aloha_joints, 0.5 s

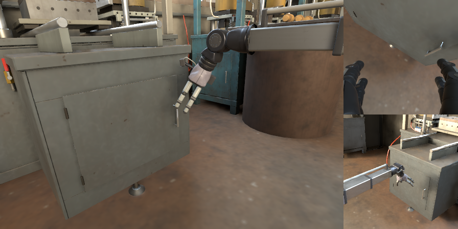R joints 82 174 174 4 -58 62, 196 -949 527, 13 -52 -84, -84 -51 18, 126, tips 18 -74 147, 18 74 147, -18 74 146, -18 -74 147. Torso joints 404. Camera 731 -408 742, -61 -72 -34, -75 66 -5
[1.434, 0.174, 0.174, 0.072, -1.007, 1.089, 1.00, 0.018, -0.074, 0.147, 0.018, 0.074, 0.147, -0.018, 0.074, 0.146, -0.018, -0.074, 0.147, 0.404]

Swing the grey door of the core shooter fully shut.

done
